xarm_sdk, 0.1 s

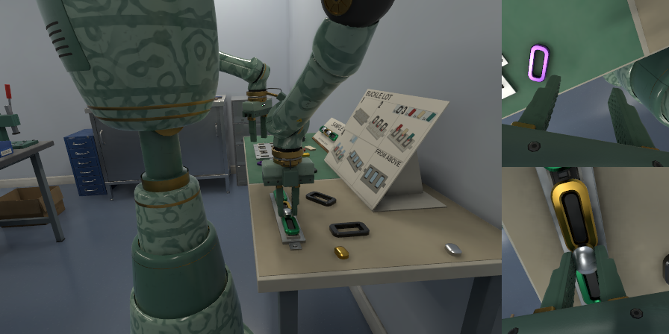R 150 -305 836, -1 0 -100, 77 -63 -1, 22. L 350 -4 933, 0 -1 -100, -98 -20 0, 52. Base. Camera -308 -702 1156, 62 71 -33, 74 -67 -5
right.set_servo_cartesian([149.6, -304.7, 835.7, -179.6, 0.5, 50.7])
right.set_gripper_position(168)
left.set_servo_cartesian([350.1, -4.2, 933.4, 179.8, -0.3, -78.5])
left.set_gripper_position(402)
base.move(0.0, 0.0, 0.0)

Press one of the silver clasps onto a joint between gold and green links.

right.set_servo_cartesian([149.6, -304.8, 825.7, -179.3, 0.6, 50.7])
right.set_gripper_position(92)
left.set_servo_cartesian([351.1, -5.1, 933.1, 179.8, -0.2, -78.5])
base.move(0.0, -0.1, 0.0)
